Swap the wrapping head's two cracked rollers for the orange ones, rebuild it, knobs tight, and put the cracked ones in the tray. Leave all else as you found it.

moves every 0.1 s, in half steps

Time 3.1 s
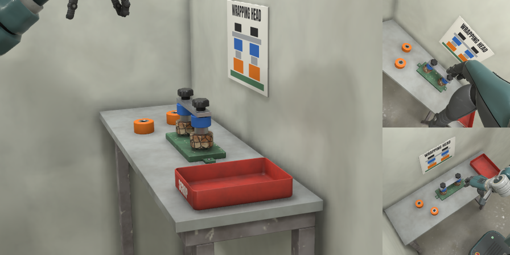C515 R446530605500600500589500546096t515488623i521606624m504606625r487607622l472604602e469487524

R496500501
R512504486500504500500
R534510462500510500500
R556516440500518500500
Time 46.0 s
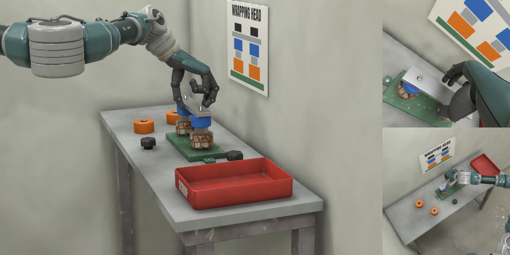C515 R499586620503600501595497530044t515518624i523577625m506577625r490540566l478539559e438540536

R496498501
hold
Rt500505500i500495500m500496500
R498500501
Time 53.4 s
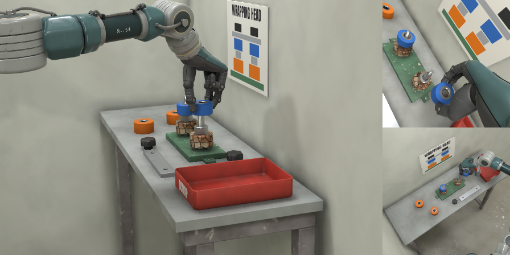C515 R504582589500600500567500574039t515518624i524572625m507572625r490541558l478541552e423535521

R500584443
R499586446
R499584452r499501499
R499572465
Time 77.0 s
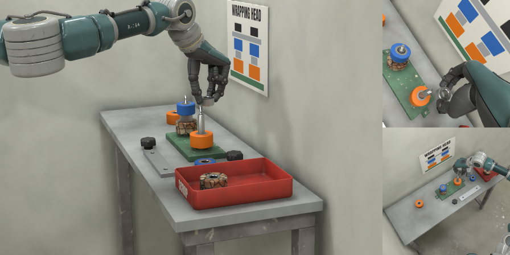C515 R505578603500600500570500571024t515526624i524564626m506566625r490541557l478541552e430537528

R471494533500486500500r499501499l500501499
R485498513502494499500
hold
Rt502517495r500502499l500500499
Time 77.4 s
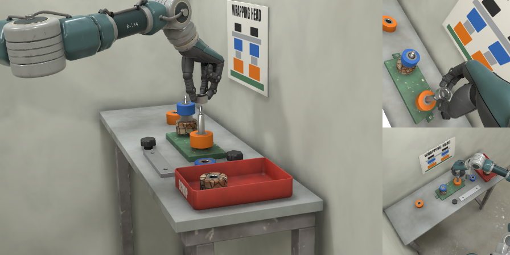C515 R503578605501600500567499574024t515526624i524564626m506566625r490542556l478542551e430538528

R498498501
hold
R498506501
R496528501
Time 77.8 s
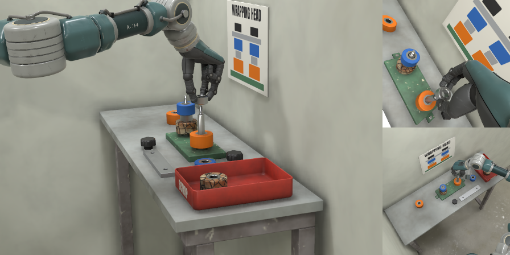C515 R503579606500600500567499574024t515526624i524564626m506566625r490543556l478542551e430538528

R496548501
R496550501
R496548499
R496550499
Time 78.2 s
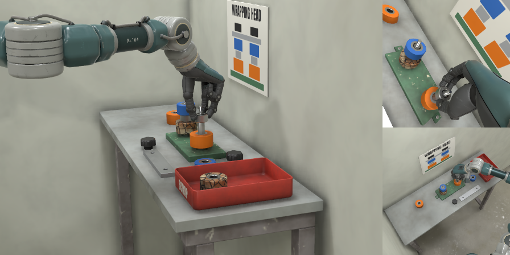C515 R503590606500600500567500574024t516526624i524564626m506566625r490543556l478542551e430539528

R498548501t501510498i499495498m500495498
R498530501t500502500i500499500m500499500
R498512501t500499500i500501500m500501500
Rt500499500i500502500m500502500
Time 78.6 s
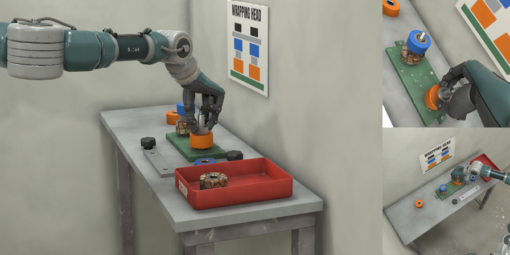C515 R503596606500600500567499574027t515524624i525565626m506567626r490543556l478542551e430539528

Rt500499500i500502500m500502500
Rt500498500i500503500m500503500
Rt500493500i500509500m500507500r500498502l500499502
Rt500492500i499510500m500508500r500499504l500499503
R496490501t500499500i499503500m500501500r500498507l501498506
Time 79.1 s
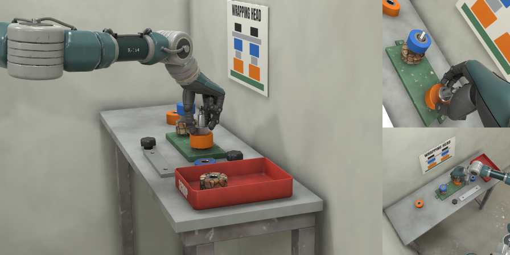C515 R503596606500600500567500574040t515518624i524573626m506574626r490542558l478541552e430539528

R496462501t500496500i499504500m500504500l501500504
R497432497t500492500i500508500m500508500r500500504l501500502
R498410486t500492500r500500502l500500502
R499412471r500500502
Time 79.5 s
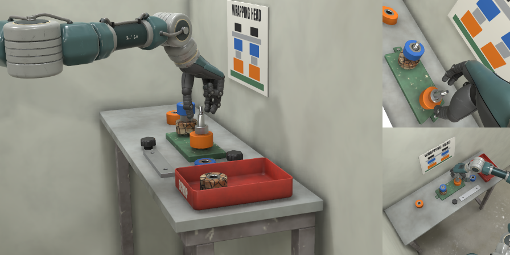C515 R503584604501600500567499574054t515512625i524581626m506581626r490541563l478540557e429538527

R500448443r500500502
R502494422r500500502l500500502
R504536415r500499501
R504562421r500499501l501500501
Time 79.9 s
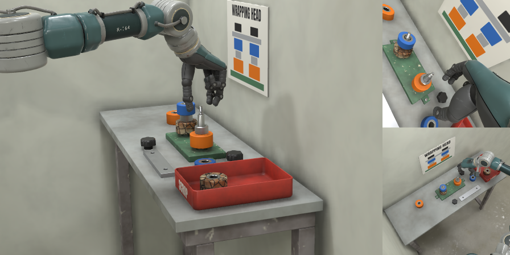C515 R504581590501600500567499574058t515510624i524583626m506583626r490541566l478540559e423534521

R502578428l501499501e477496482
R500582437
R500572454
R499554471
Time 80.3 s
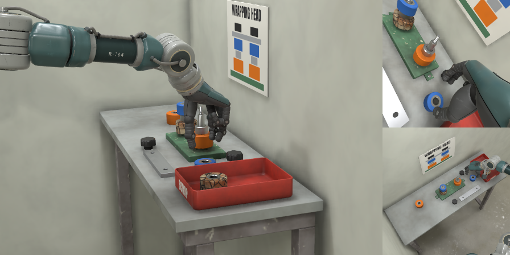C515 R505597576500600500567499574058t515510624i524583626m506583626r490540566l479539560e419533518

R498530488498500501500
R497510497
hold
hold
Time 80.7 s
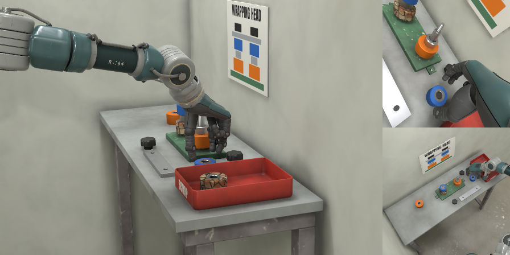C515 R505602575500600500567500574058t515510624i524583626m506583626r490540566l479539560e419533519

R498512501
R498526501t500503500i500498500m500497500
R496530501t500505500i500495500m500495500
R496526501m500495500
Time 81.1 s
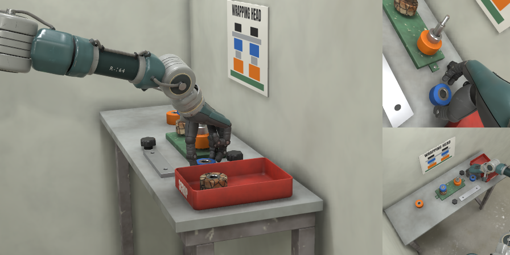C515 R505607575500600500567500574051t515513624i524580626m506579626r490540566l479539560e420534519

R496514501t500505500i500495500m500494500
Rt500504500i500494500m500494500
Rt500504500i500494500m500494500
Rt499504500i500494500m500494500
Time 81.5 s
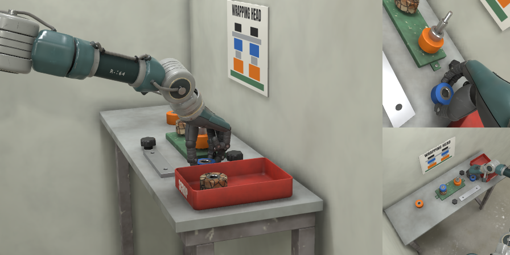C515 R505608575500600500567500574042t515517625i524573626m506573626r490540566l479539560e420534520

Rt499499500i500494500m500499500
Rt500504499i500497499m500498499l500500499
Rt501512498i499496499m500495498r500500498l500500498
Rt502515498i499496499m500494498r500500497l501500497
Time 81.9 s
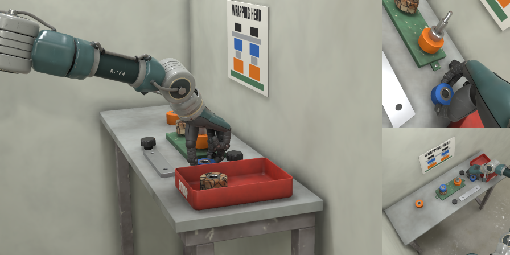C515 R505608574500600500567500574040t515517624i524571626m506572625r490540565l479539559e420534520

R498492501i499495499r500500497
R497464505i499493499m500493498r500500497l501501497
R497432511r500500497
R495408525t500513498r500500497l500500498
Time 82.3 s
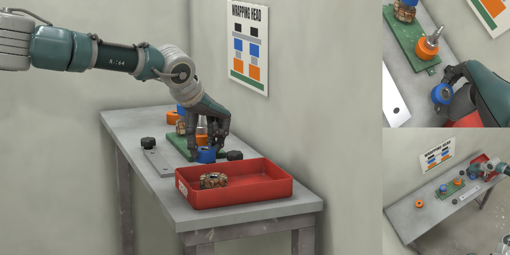C515 R505599576500600500567500574039t516518624i524571626m506572625r490540561l479540555e419534519

R496398539t500514497r500500497l500500498
R494404559t501516497i499492498m500492498l500500498
R493416576t501518497i499491498r500501497l500501498
R493432589m500491498l500501498
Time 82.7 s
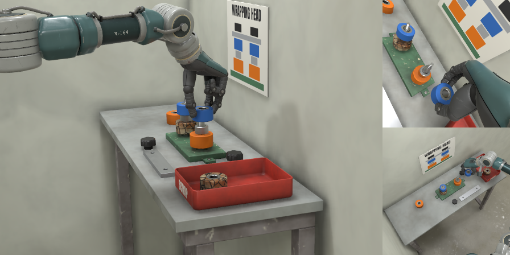C515 R504580589500600500567500574038t515518624i524571626m506572626r490540558l479540553e422534521

R493448595m500491497e544514538
R493476587t502518496r499501499l500501499e539512536
R495498567e530510528
R495508535e517508513
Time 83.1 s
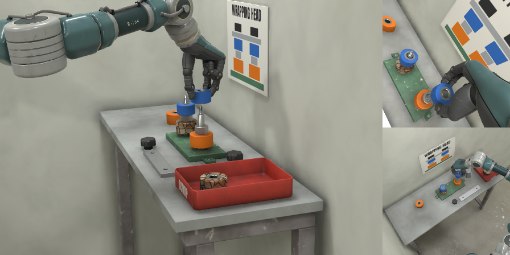C515 R503576606500600499567501574038t516518624i524571626m506572625r490541557l478541552e430537528

R495502510502500499500r500501499l500501499e505502503
R496498499e501500497
Re502500499
hold
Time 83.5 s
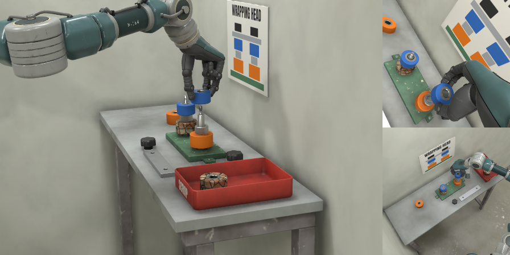C515 R503576606500600500567500574038t516518624i524571626m506572625r490542556l478542551e431538528

hold
hold
hold
R497518499
R496538499
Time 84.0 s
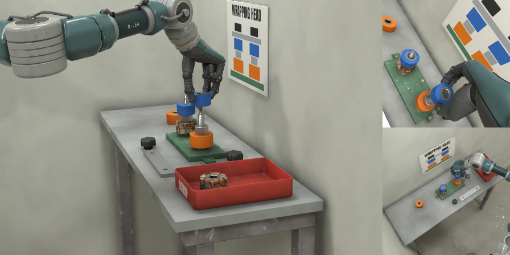C515 R503579606500600500567500574038t516518624i524571626m506572625r490542556l478542551e431538528

R496542499
R497534499
R497534499
R496534501t501514498i499493499m500493498r500501500
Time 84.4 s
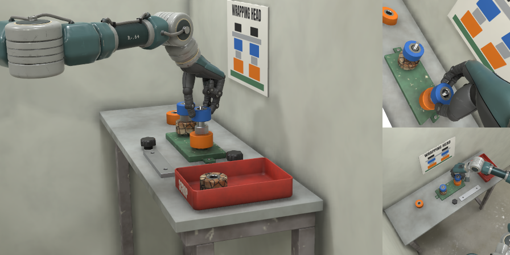C515 R503588605500600500567500574038t516518624i524571626m506572625r490542556l478542551e430538528

R496524501t500505500i500498500m500498500
R496512501t500499500i500501500m500501500r500499500
Rt500499500i500501500m500501500r500499500
Rt500499500i500502500m500502500
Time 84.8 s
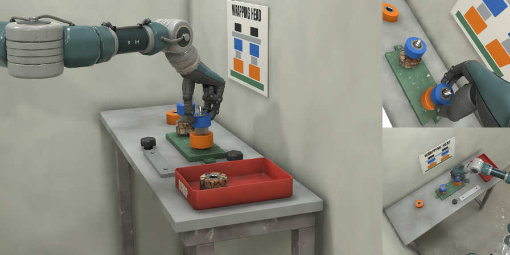C515 R503590606500600500567500574042t515516624i524573626m506573626r490541556l478542551e430539528

Rt500498500i500502500m500502500
Rt500495500i500507500m500507500r500500501l500499501
Rt500492500i500510500m500509500r500498503
Rt500495500r500499506l501498505
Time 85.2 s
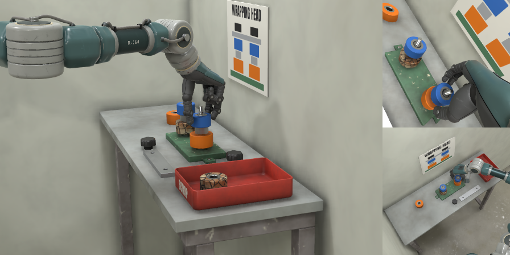C515 R503590605500600500567500574056t515510625i524581626m506581626r490540558l478541552e430539528

R497478503t500499500r500499504l501499503
R496448506r500500503l501499506
R487438532r500500502l500499504
R477450564r500500502l500499504
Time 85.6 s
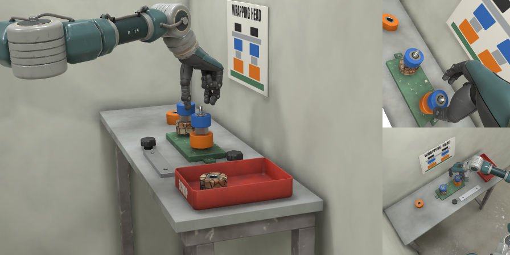C515 R502581610500600500567500574058t515510625i524583626m506583626r490540563l479539558e431538529

R471474592r500500502l500500502e538506540
R466494602r500500502
R466514595r500500502
R468532582t500501500m500498500r500500502
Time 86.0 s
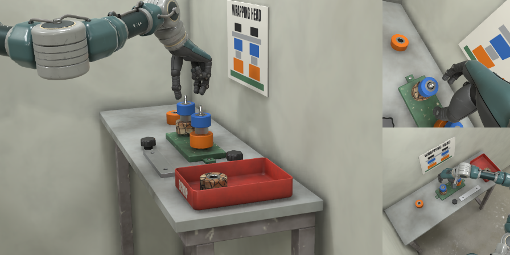C515 R495582630500600500567500574058t515510625i524583626m506583626r490540565l478539559e439541538

R480544555t500505500i500496500m500494500
R489550525
R494538502t500504500i500496500m500494500
R497516497499500498500t500504500i500494500m500494500
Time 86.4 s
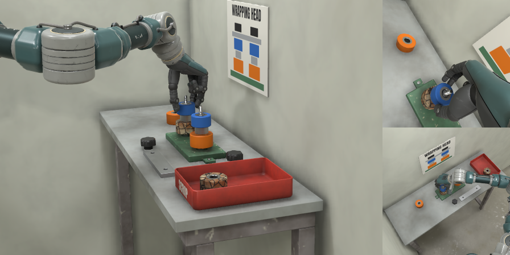C515 R494590635500600500567500574048t516515625i524579626m506576626r490540566l478539559e441544542

Rt500504500m500494500
Rt499504500i500494500m500494500
Rt500499499i500493499m500499499
Rt500499500i500493500
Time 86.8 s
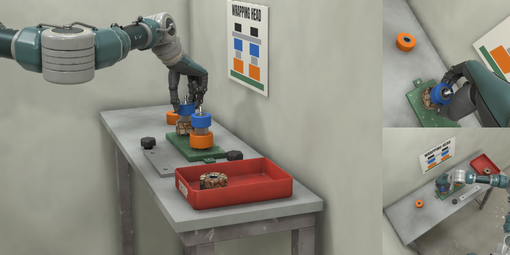C515 R494590635500600500567500574042t515516624i524572626m506573626r490540566l478539559e441544542

R496498501t500503500i500498500m500497499
Rt501511499i499496499m500494499r500501498l500500499
Rt501516497i499495498m500492498r500500497l501500497
R498478501t501514498
R498448501t501514498i499493499m500492498r500500497
